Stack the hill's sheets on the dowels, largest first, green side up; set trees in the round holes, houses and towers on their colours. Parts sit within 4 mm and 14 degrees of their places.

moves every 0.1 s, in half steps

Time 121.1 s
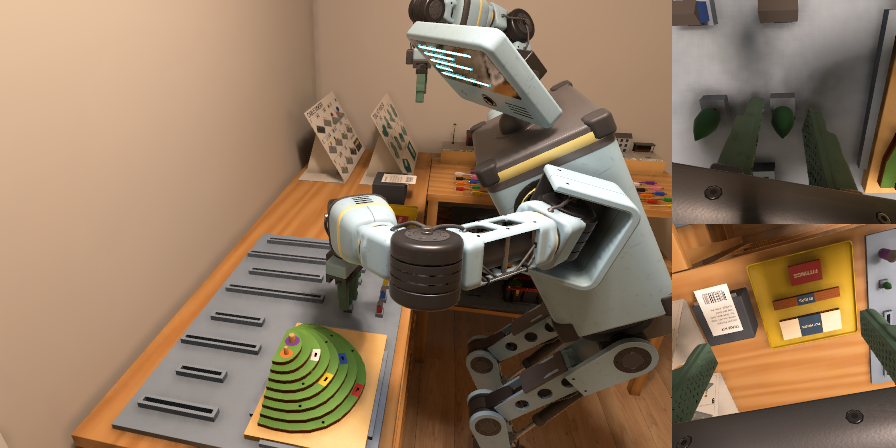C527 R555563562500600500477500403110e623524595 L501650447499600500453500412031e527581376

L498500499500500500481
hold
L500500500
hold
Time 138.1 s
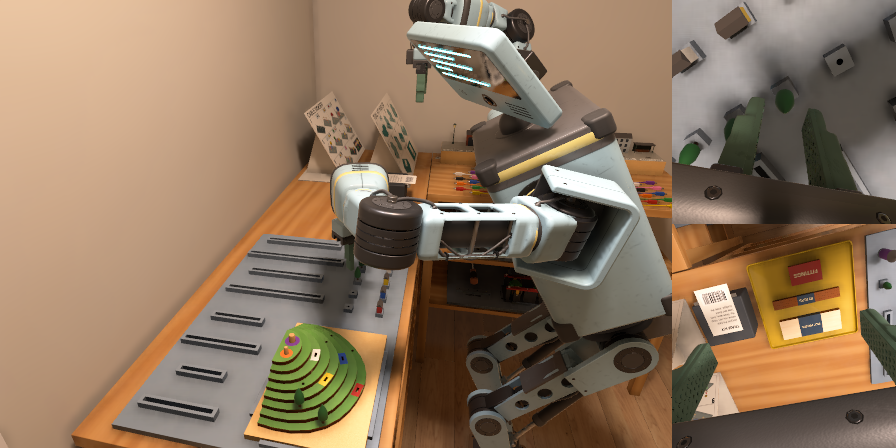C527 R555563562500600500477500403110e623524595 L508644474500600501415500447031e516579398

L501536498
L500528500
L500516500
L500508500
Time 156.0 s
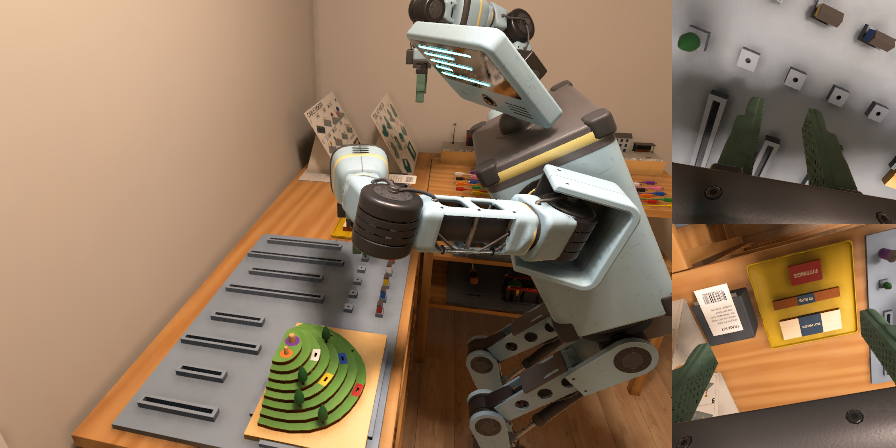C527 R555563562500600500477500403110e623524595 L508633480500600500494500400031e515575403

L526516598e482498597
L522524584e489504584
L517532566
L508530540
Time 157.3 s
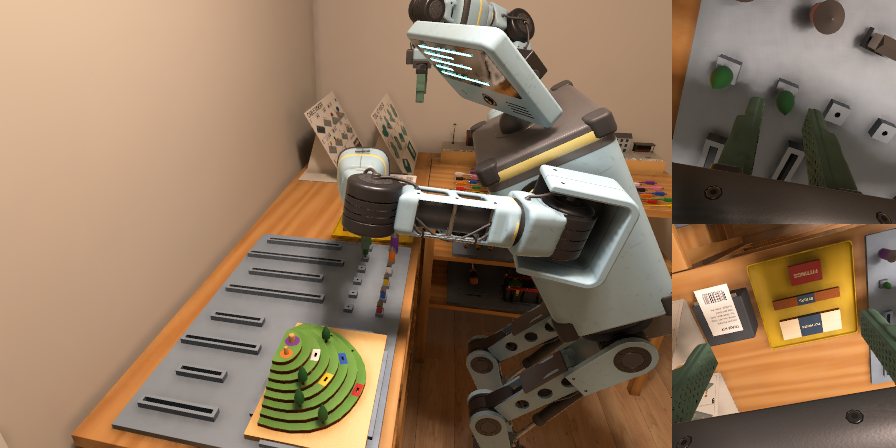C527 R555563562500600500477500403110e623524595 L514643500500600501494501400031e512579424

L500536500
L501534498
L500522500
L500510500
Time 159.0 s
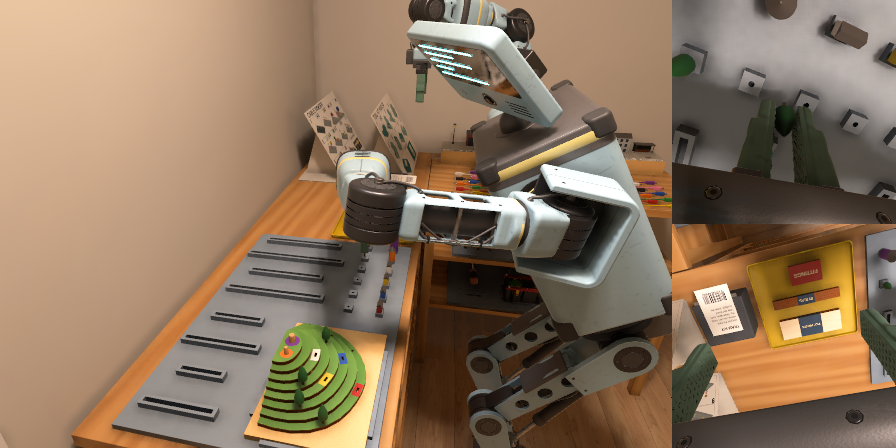C527 R555563562500600500477500403110e623523595 L512642490500600501494501400015e512578416

L488484402e518496401
L488488398e525498399
L488490398e532496403
L488492398
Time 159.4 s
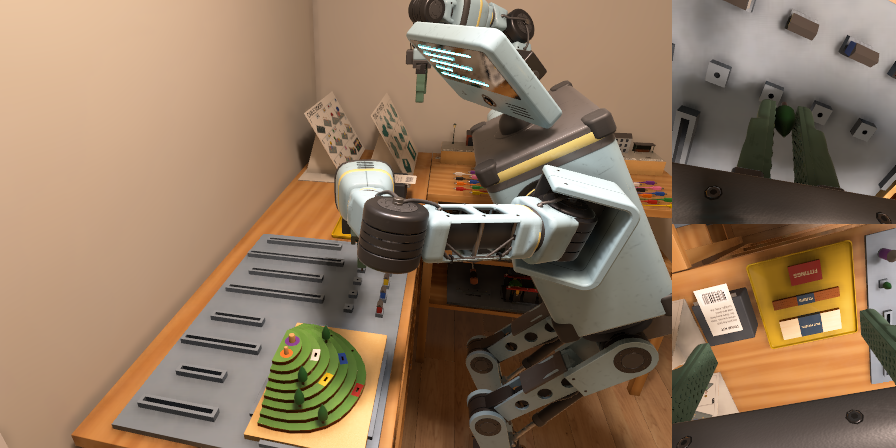C527 R555563562500600500477500403110e623524595 L510640468500600501494501400015e517578394

L488492398
L488490398
L488492396
L488492398e561504418
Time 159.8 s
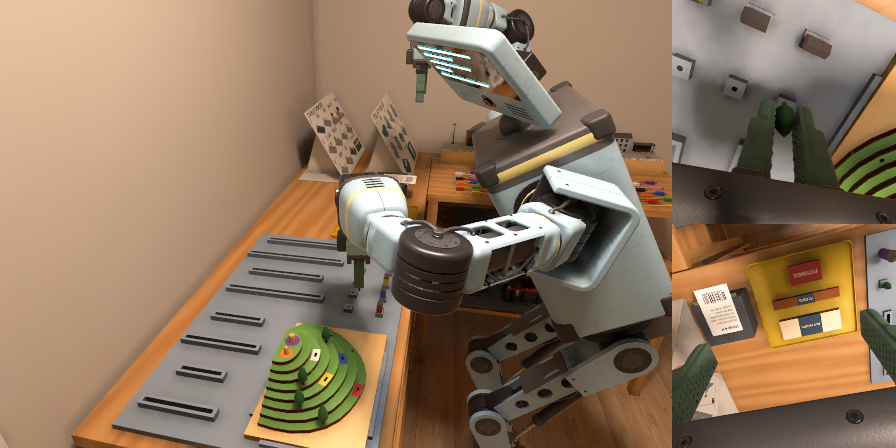C527 R555563562500600500477500403110e623524595 L507638446500600501494501400015e528580374

L488494398
L490496398
L490498398
L489500400
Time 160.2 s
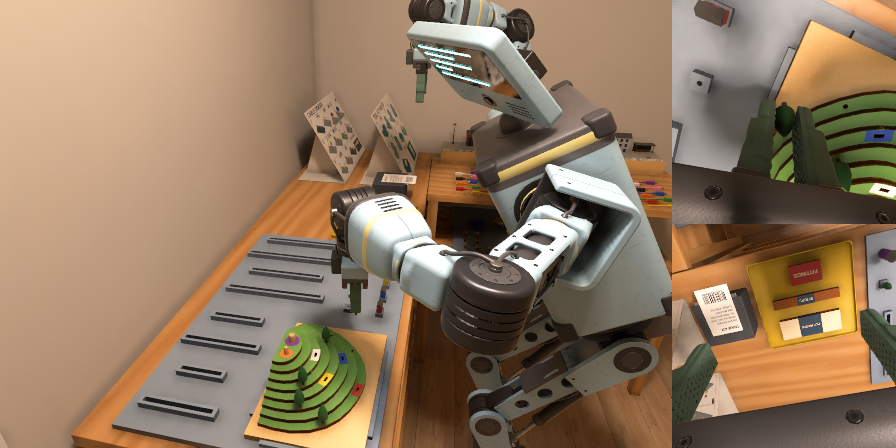C527 R555563562500600500477500403110e623524595 L504637424500600501494501400015e542583359

L490510411
L491518428497498501500
L495524456
L498526480
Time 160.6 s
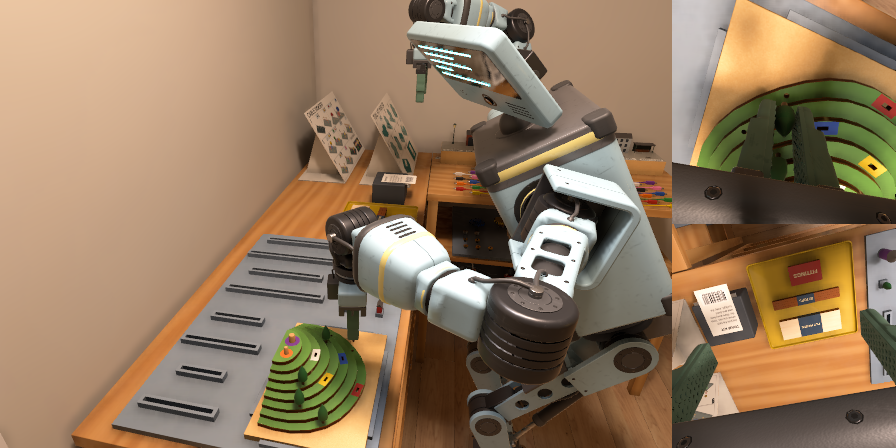C527 R555563561500600500477500403110e623524595 L503641411499600500495500400015e552587352

L497522495500500500500
L498516499
L500508500
hold
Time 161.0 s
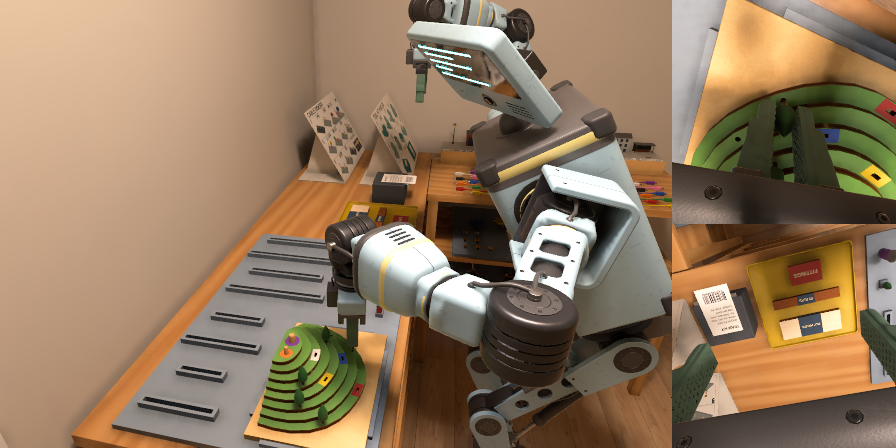C527 R555563562500600500477500403110e623524595 L503644410499600500495500400015e553588351

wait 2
L499502502
L499506502
L499510502
L500510500
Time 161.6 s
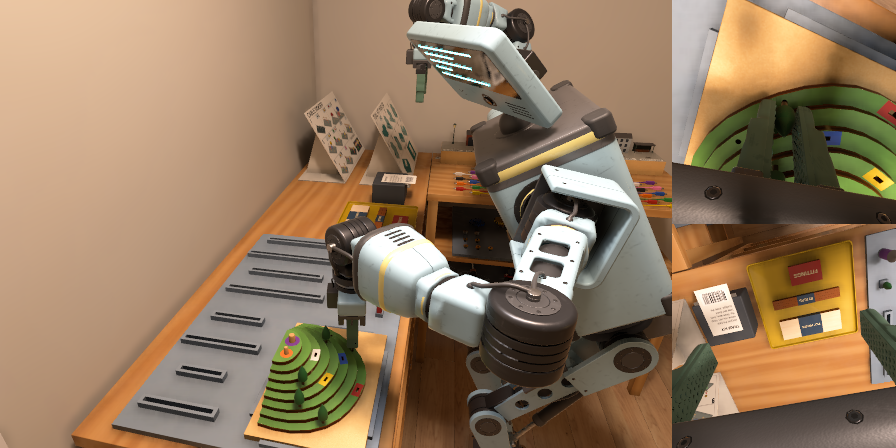C527 R555563562500600500477500403110e623524595 L503645410499600500495500400015e552588351

L500510500
L500512500
L500512500
hold
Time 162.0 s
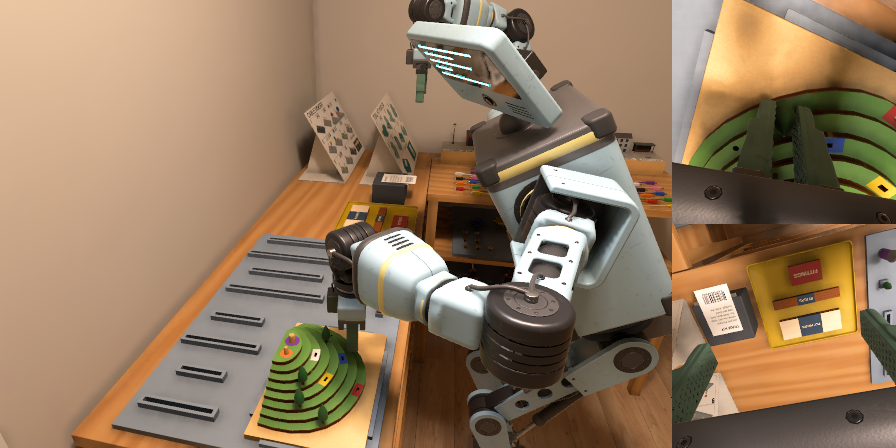C527 R555563562500600500477500403110e623524595 L503647410499600500495500400015e552589351

L500502500
L500500500
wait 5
L500500500500500500510
L500500500500500500507
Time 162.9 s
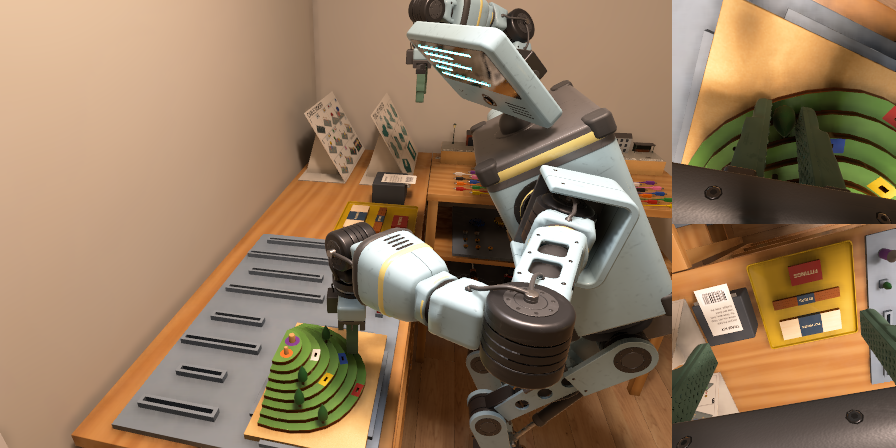C527 R555563562500600500477500403110e623524595 L503647410499600500495500400024e552589351

hold
hold
L500494500
L500482500
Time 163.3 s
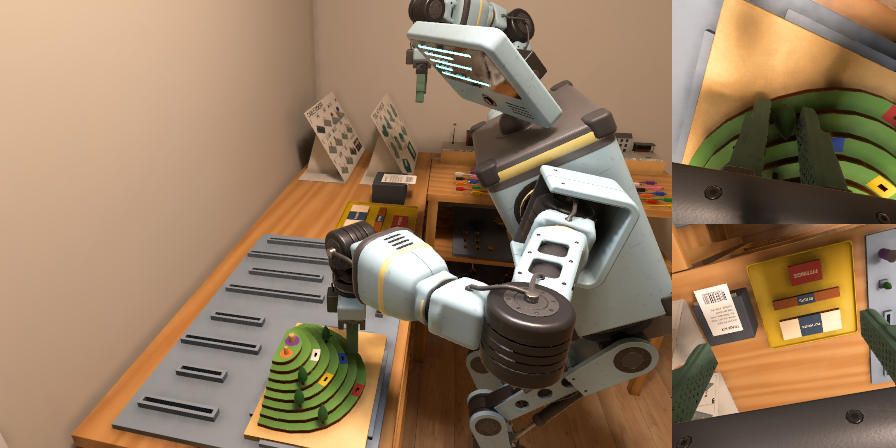C527 R555563562500600500477500403110e623524595 L503646410500600500495500400022e552589351

L499468502
L501454504
L503454518500496500500
L506464542500492500500
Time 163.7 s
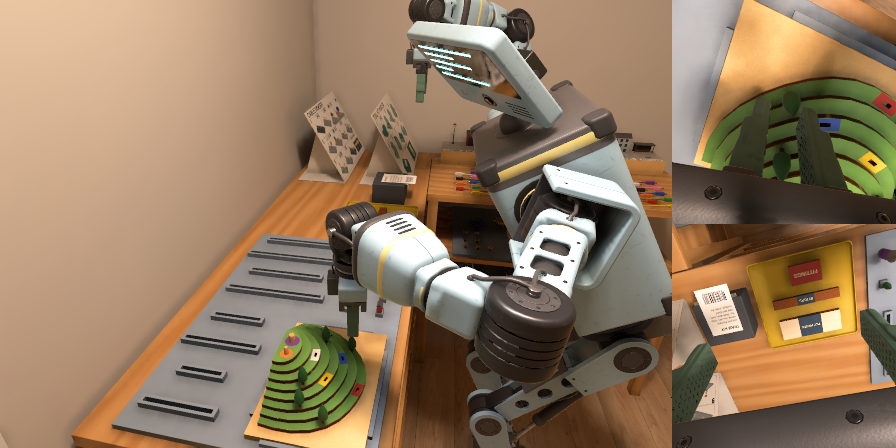C527 R555563561500600500477500403110e623524595 L503638412499600500496500400022e551587352

L508476568500488500509
L511484587500486500500
L513490600500486500500e435476553
L514494603500486500500e432474565
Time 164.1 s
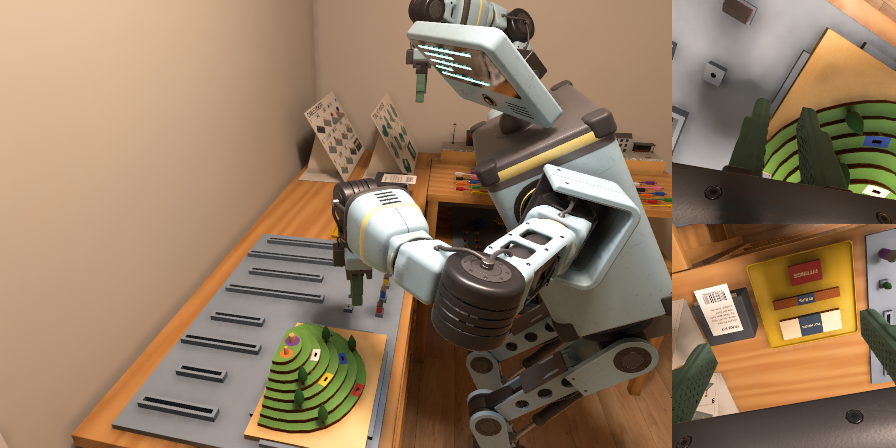C527 R555563562500600500477500403110e623524595 L506634432499600500507500400022e540583361

L514496603501486498500e436478566
L514498603503486499500e436484577
L512498604502488501500e442482580
L512498604502488501500
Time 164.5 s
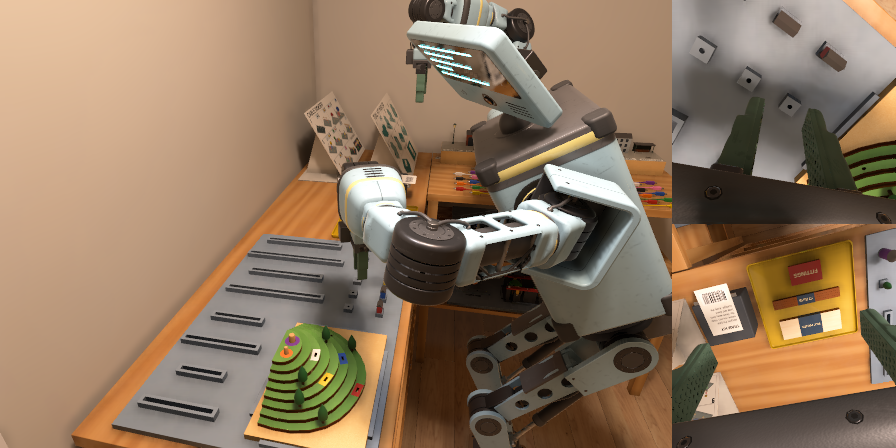C527 R555563562500600500477500403110e623524595 L509634455500600500517500401031e526578377

L514498603500486500500
L514496603500486500500
L514500603500488500500
L512500602502488501500e470488596
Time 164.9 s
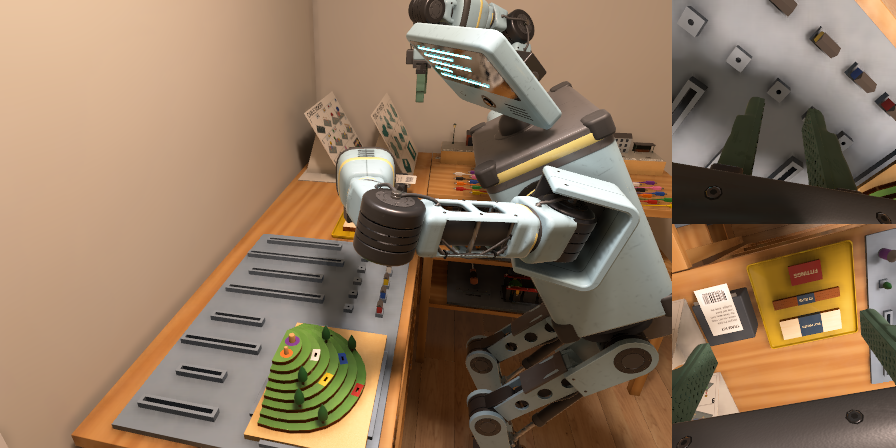C527 R555563562500600500477500403110e623524595 L512633477500600500527500404031e516576398

L514502603502486501500e477490602
L514504603500486500500e483494603
L514508603500486500500e490496601
L512506602502486501500
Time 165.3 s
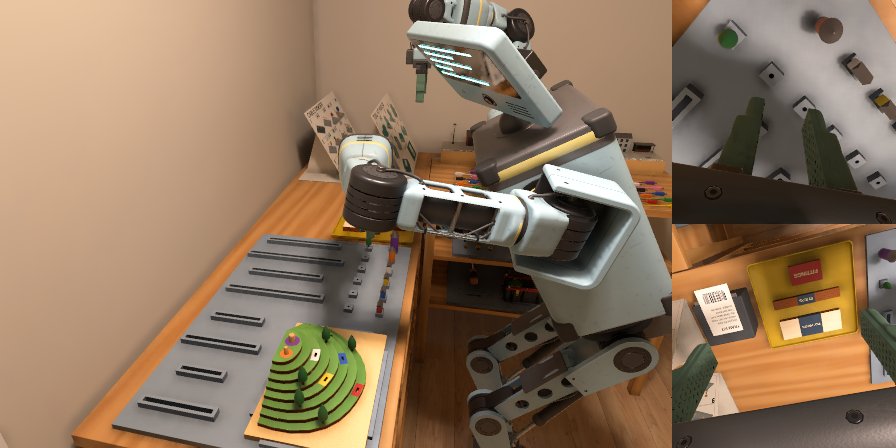C527 R555563562500600500477500403110e623523595 L514634497500600500536500407031e513574420

L512516590502486501500
L509526572502486501500
L505530545500490500500
L502528521
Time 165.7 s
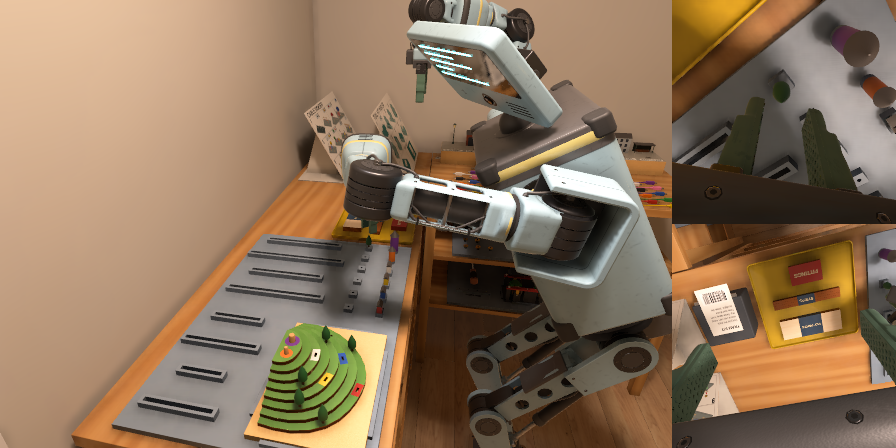C527 R555563562500600500477500403110e623524595 L517640513500600499545499411031e513577436

L500518506502498501500
hold
hold
hold
L501510498
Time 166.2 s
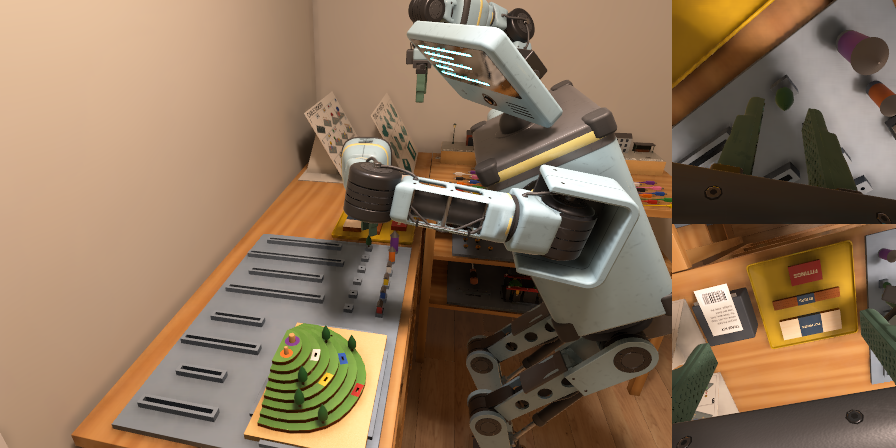C527 R555563562500600500477500403110e623524595 L517641513500600500545500411031e513579437

L501522498
L500534500
L500538500
L500532500e499508502
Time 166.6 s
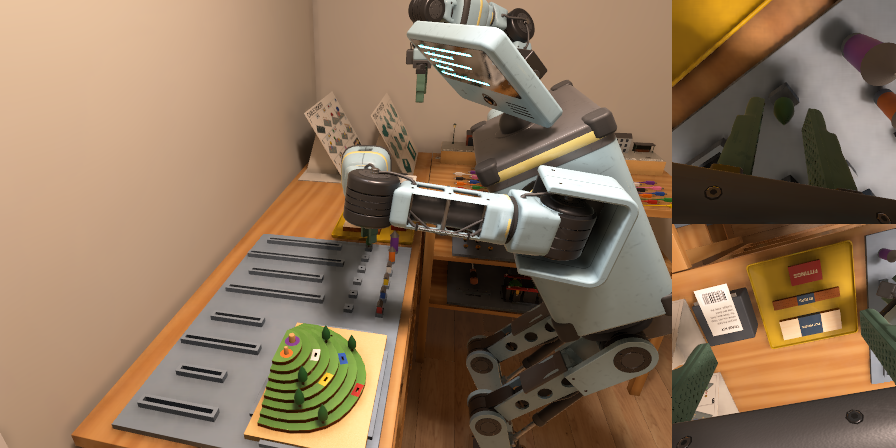C527 R555563562500600500477500403110e623524595 L517648513500600500545500411031e512582437

L498520499e500502500
Le500500500
L500502500
hold
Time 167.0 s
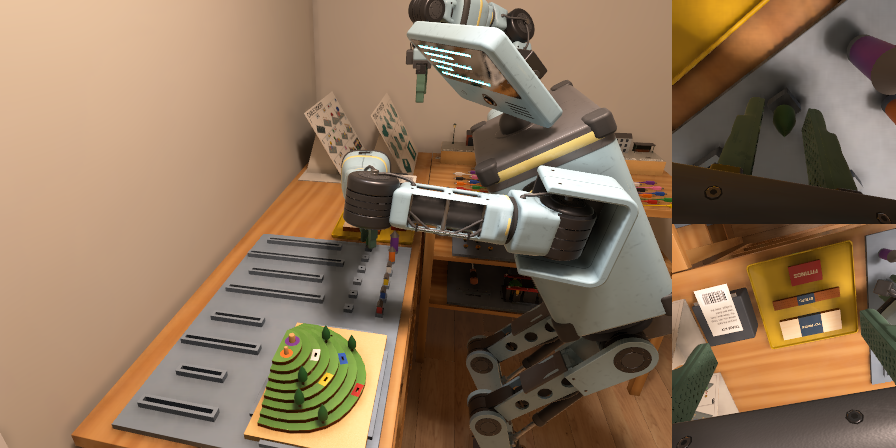C527 R555563562500600500477500403110e623524595 L517650513500600501545500411031e512583437

L500500500499500502481
hold
hold
hold
L500498500
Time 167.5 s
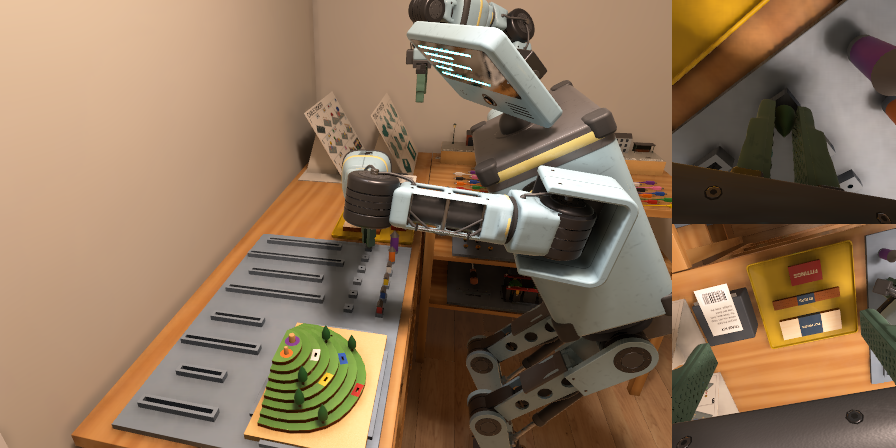C527 R555563562500600500477500403110e623524595 L517650513499600500545501411015e513583437

L500486500501500498496
L501474496
L495468482500500500500
L490466464
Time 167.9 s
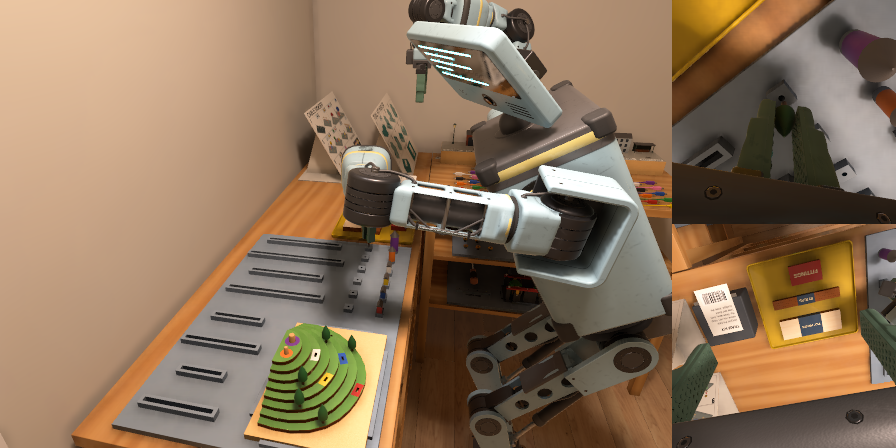C527 R555563562500600500477500403110e623524595 L516646512500600500545501411015e512580435

L483470434
L477474411
L474480400e504490399
L474484396e511490397
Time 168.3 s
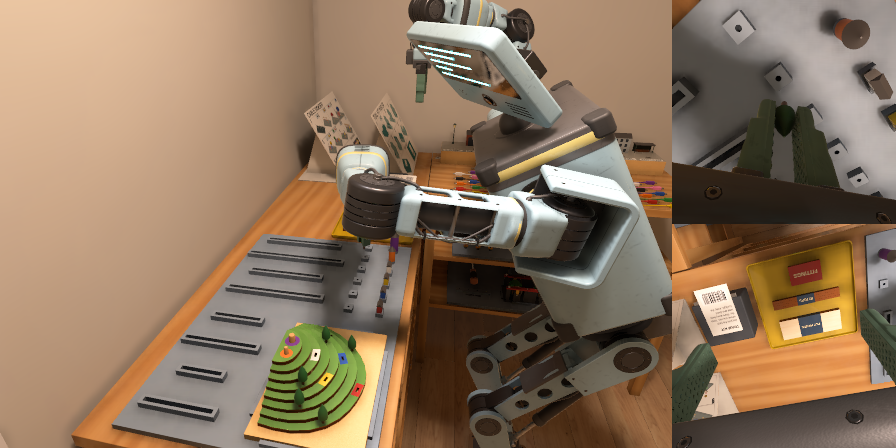C527 R555563561500600500477500403110e623524595 L512640494499600501545501411015e512578417

L474488394e517494397
L474490396e523496405
L474490396
L474490396
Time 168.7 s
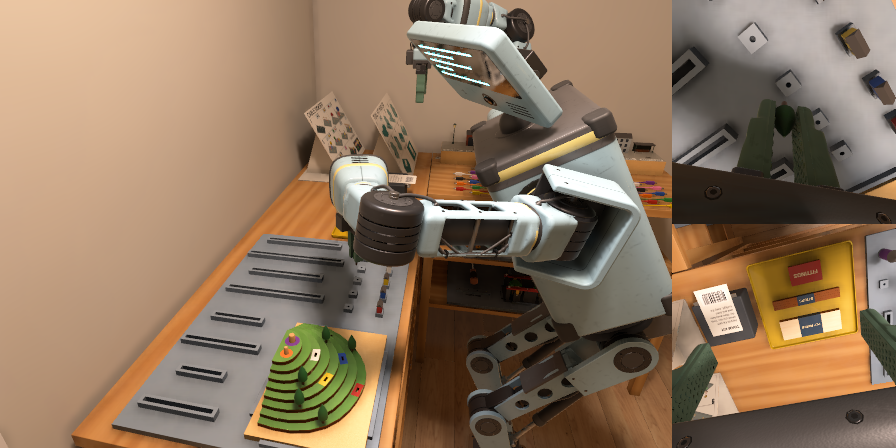C527 R555563562500600500477500403110e623524595 L506638472500600501545501411015e517577395

L474488396
L474490396
L474490396e550502421
L474492396
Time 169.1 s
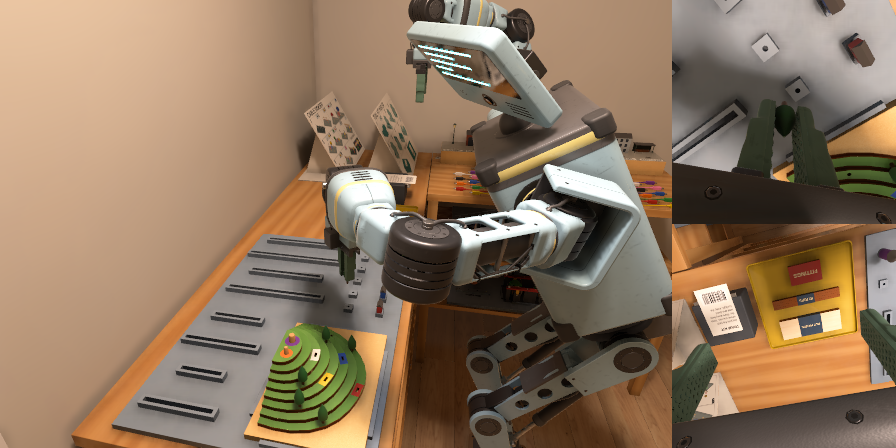C527 R555563562500600500477500403110e623524595 L501635452500600501545501411015e527579376

L474492396
L473496397
L474506402
L478514416
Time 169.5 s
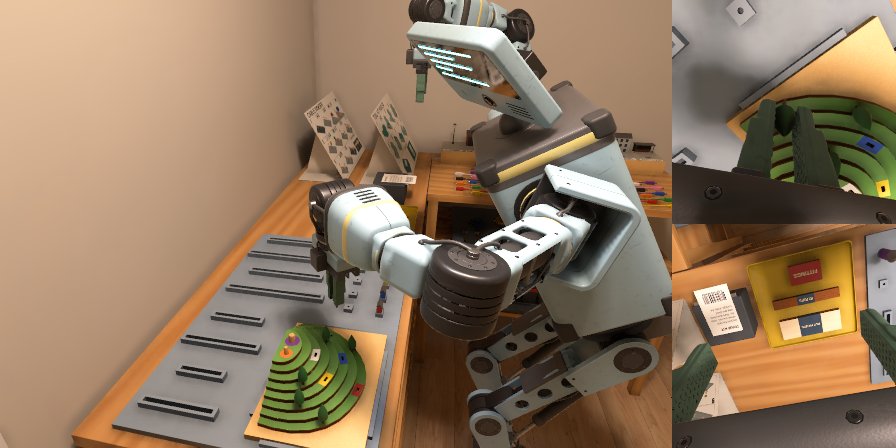C527 R555563562500600500477500403110e623524595 L495634429499600501545501411015e538582363

L486522443e529508473
L492528472
L497526491
L501520498
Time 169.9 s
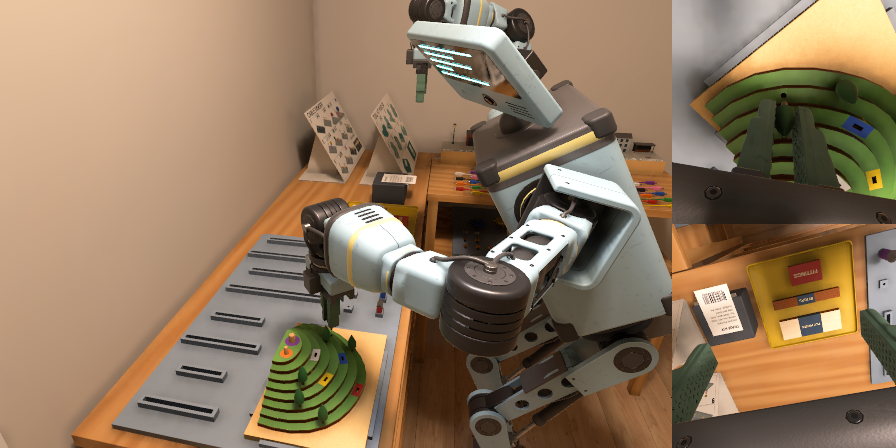C527 R555563562500600500477500403110e623524595 L492639419500600500545500411015e542584359

L500510500
hold
hold
hold
L499502502
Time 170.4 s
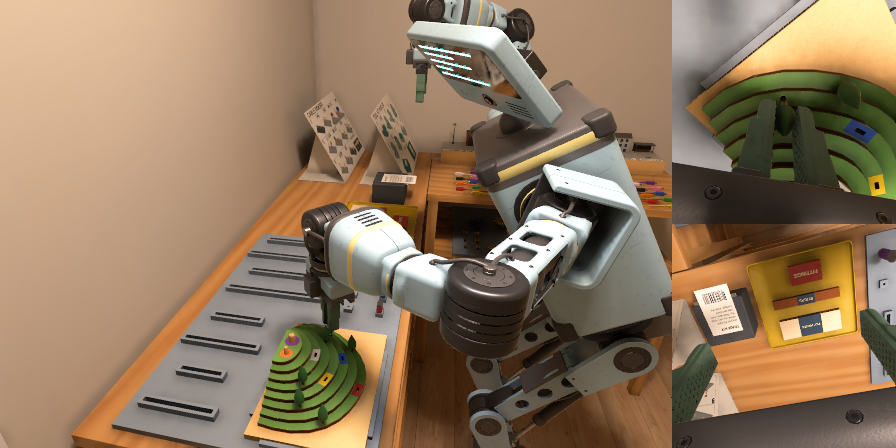C527 R555563562500600500477500403110e623524595 L492641418499600500545500411015e542585359

L497506501
L497510501
L500512500
L500512500
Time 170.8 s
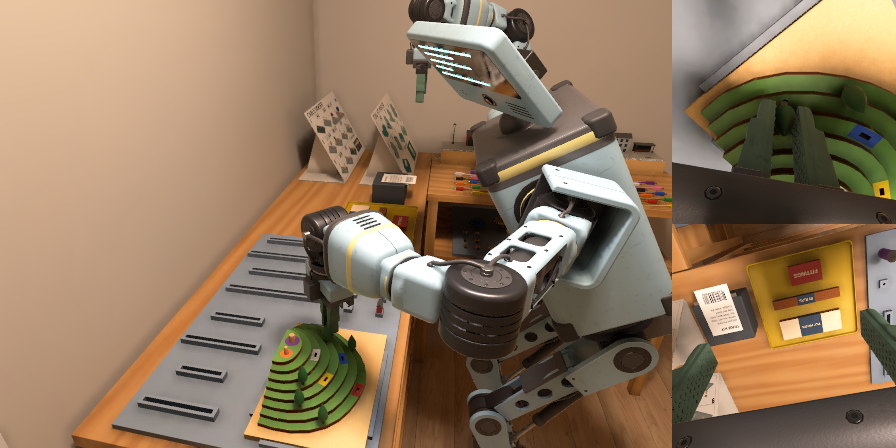C527 R555563562500600500477500403110e623524595 L492644419499600500545500411015e541585359

L500512500
L500510500
L500508500
hold
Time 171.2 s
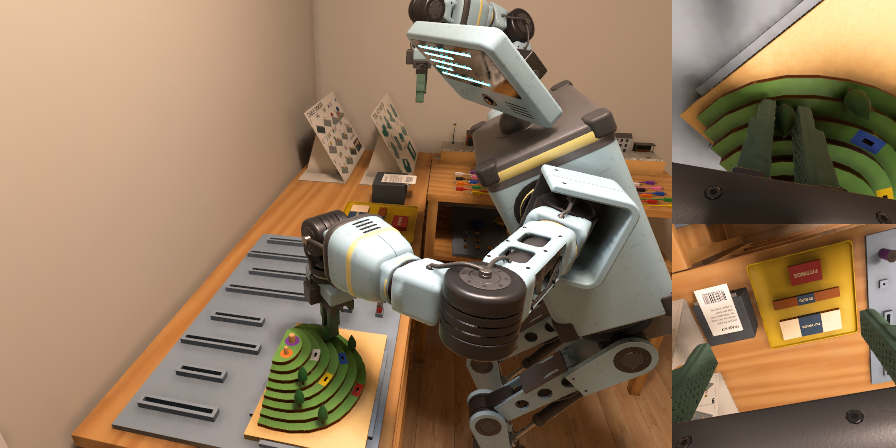C527 R555563562500600500477500403110e623524595 L492645419499600500545500411015e541586359

hold
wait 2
L500500500500500500510
L500500500500500500507
hold
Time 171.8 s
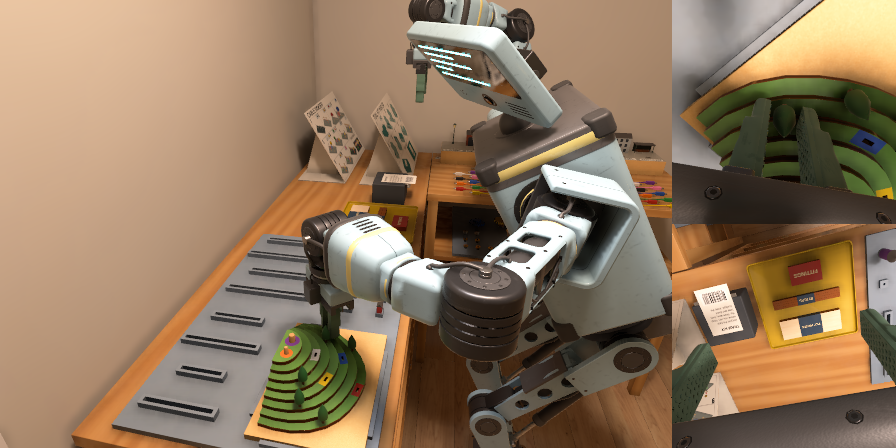C527 R555563562500600500477500403110e623524595 L492645419499600500545500411022e541586359

hold
L500494500
L500482500
L500470500
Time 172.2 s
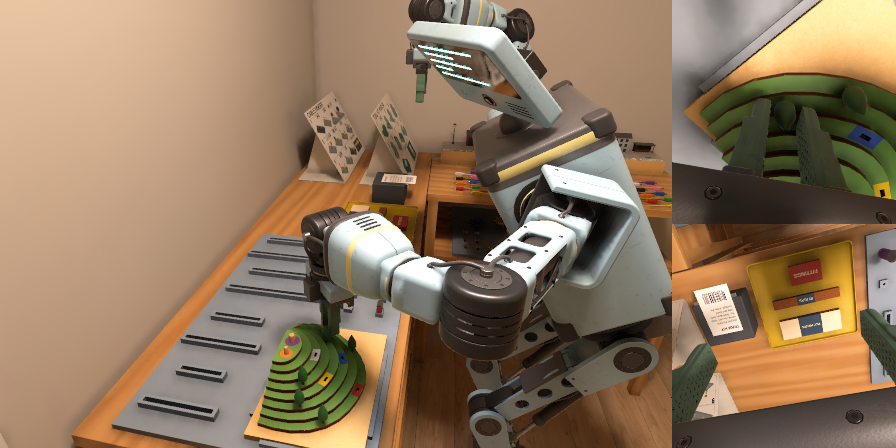C527 R555563562500600500477500403110e623524595 L492644419499600500545500411022e541586359

L500460500
L503460503500504500500
L508474507500510500500
L519490519500518500515
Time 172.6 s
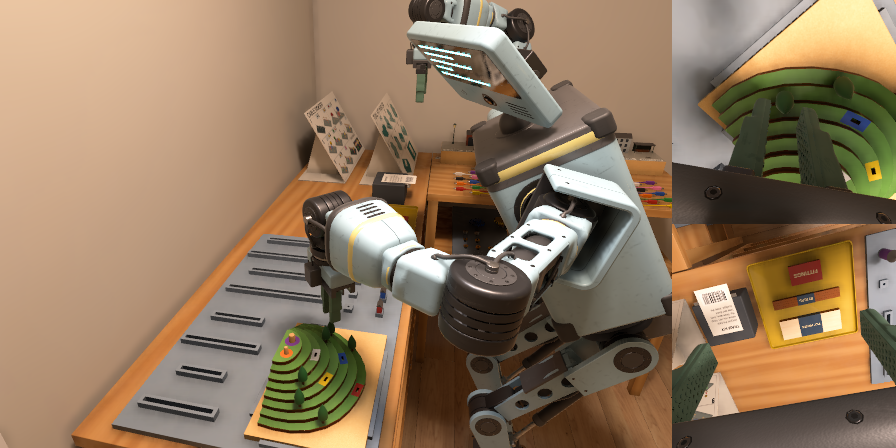C527 R555563562500600500477500403110e623524595 L493636420499600500541501409024e541584359

L534500532500526500500
L545506543500532500500e493490508
L550510549500536500500
L553510552500536500500
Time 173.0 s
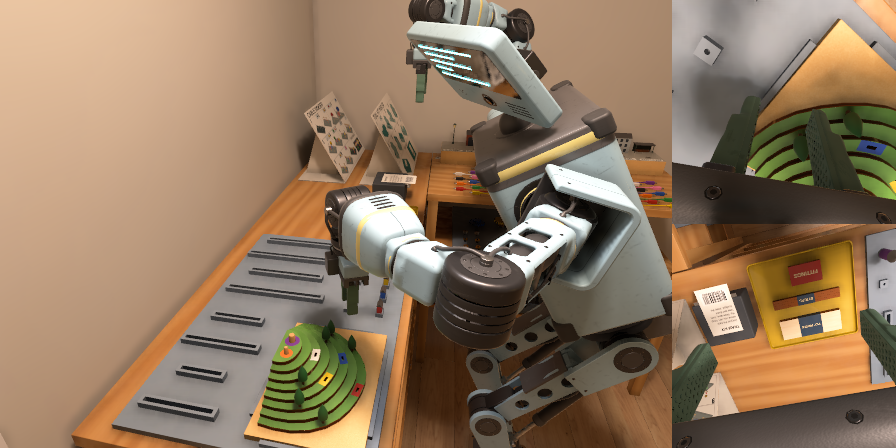C527 R555563562500600500477500403110e623524595 L503637429499600500517500402037e540582361

L555514553500536500500
L555516551499536497500
L554518550501536498500
L545518543500534500500
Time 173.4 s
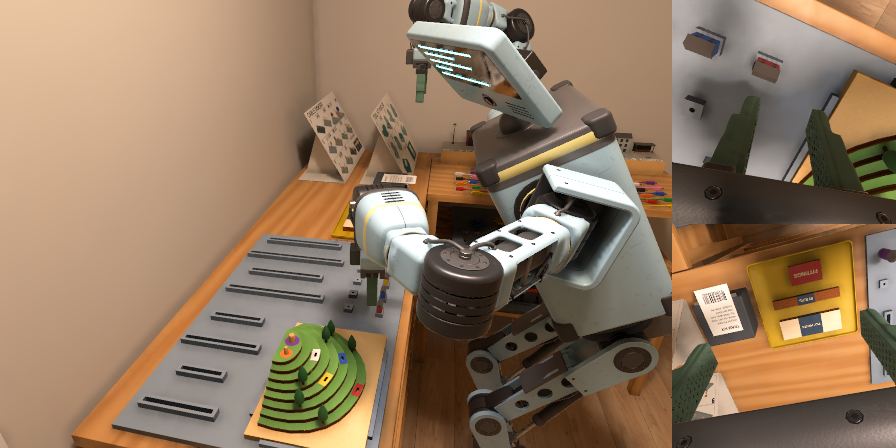C527 R555563562500600500477500403110e623524595 L515641440499600500490500400037e535583365

L530518530500528500500
L517518518501520498500
L508518507501512498500
L503516503
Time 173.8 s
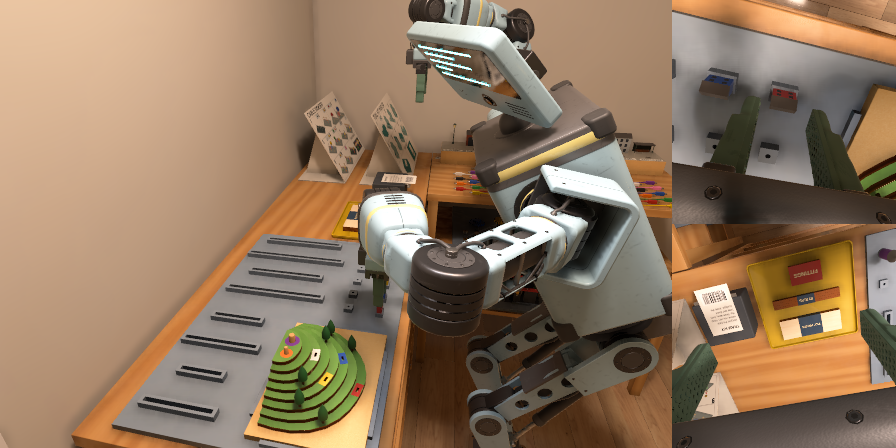C527 R555563562500600500477500403110e623524595 L518644443500600500478500403037e532584368

hold
hold
hold
L500510500
L500522500502500501500
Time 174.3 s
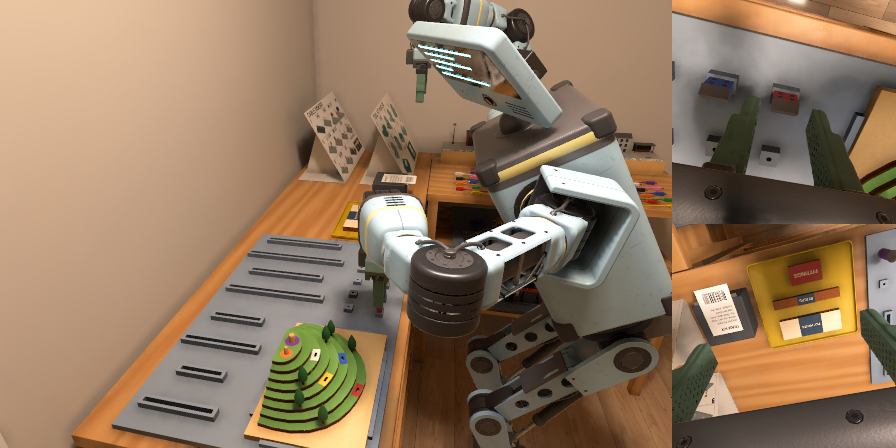C527 R555563562500600500477500403110e623524595 L518646444500600500477500403037e532585368

L500524500e501502498
L501518498
L500508500
hold
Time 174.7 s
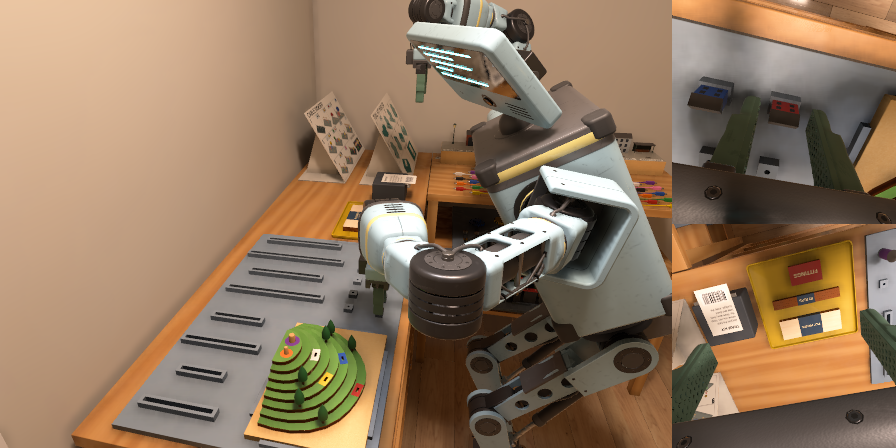C527 R555563562500600500477500403110e623524595 L519650444500600501477501403037e532585368

hold
L500500500500500500481
hold
hold
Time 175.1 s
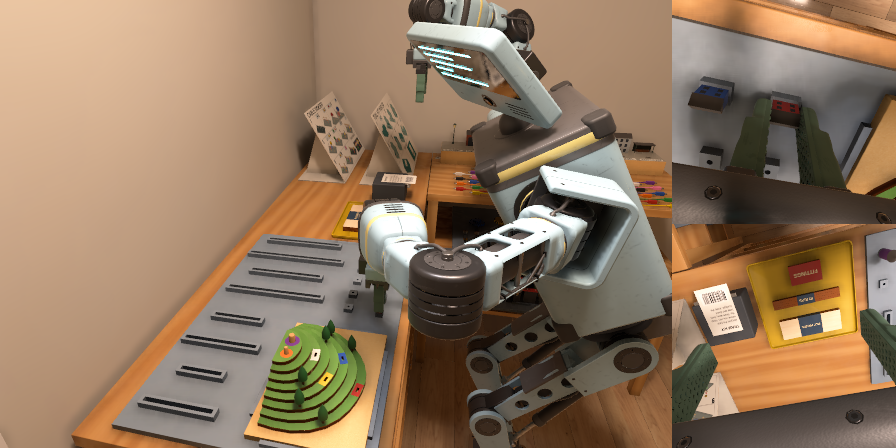C527 R555563562500600500477500403110e623524595 L519650444500600501477501403020e532585368

hold
L500498500
L500488500
L499476497
L498470487
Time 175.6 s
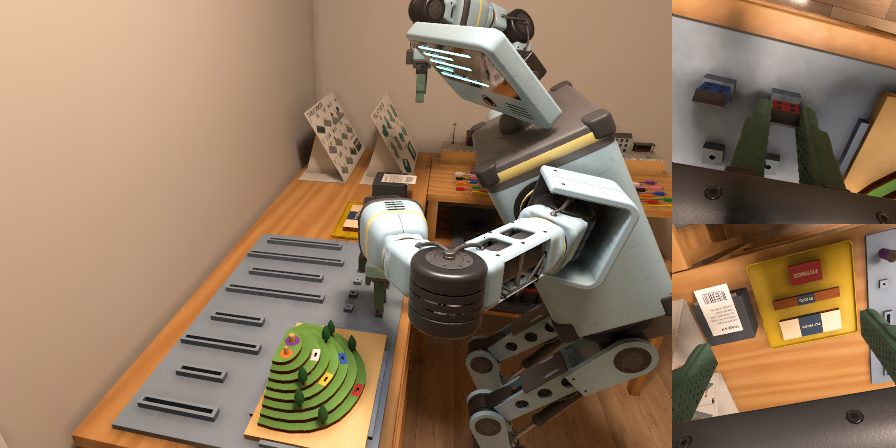C527 R555563562500600500477500403110e623524595 L519648444500600501477501403020e533585368

L497470470500502500500
L492472443500506500500
L487474419500508500500
L486478404500508500500
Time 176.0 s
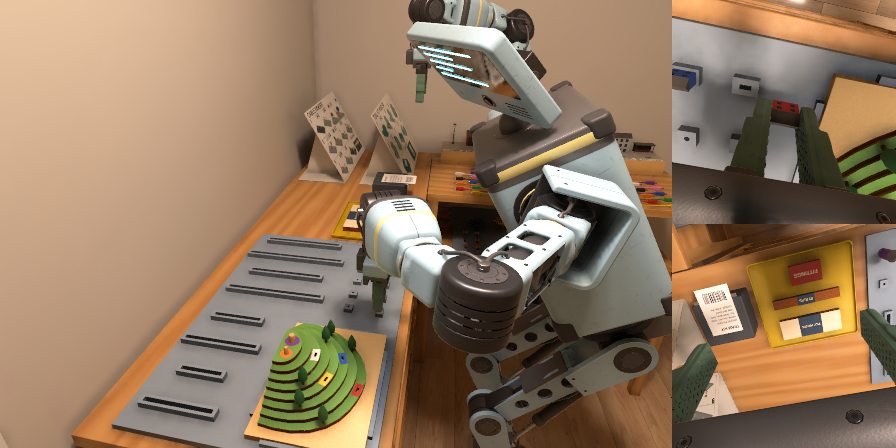C527 R555563562500600500477500403110e623524595 L517641432499600501474501404020e542585359

L483482399498508499500
L481486398498508499500
L478488397498508499500
L471492397499508502500
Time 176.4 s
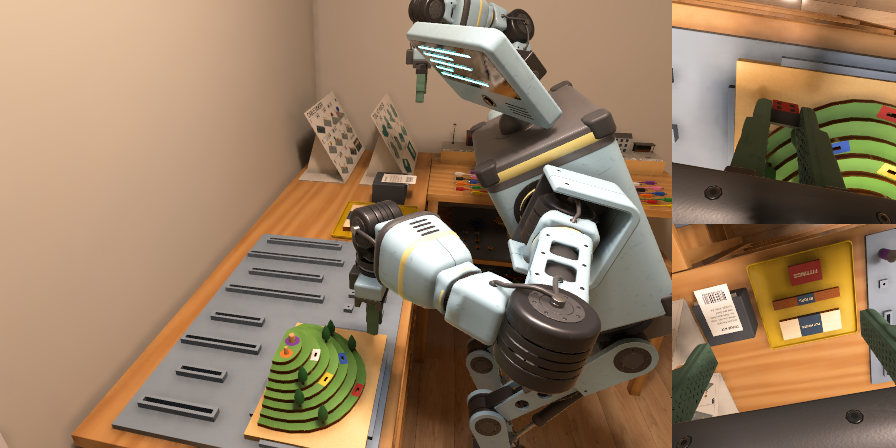C527 R555563562500600500477500403110e623524595 L513638413500600501469501405020e558589348

L466498400499508502500
L466504408498508499500
L470512420498508499500
L481520448500508500500
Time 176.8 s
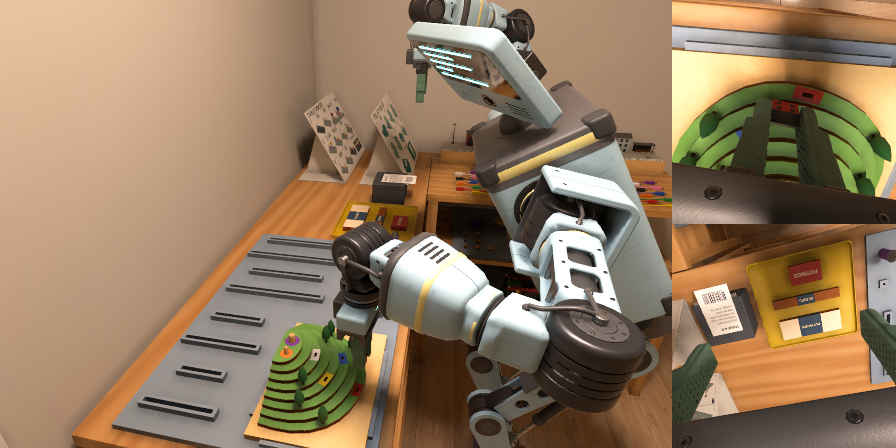C527 R555563562500600500477500403110e623524595 L506638392500600500463500407020e567591344

L489524474
L495524490497502501500
L499520497
hold
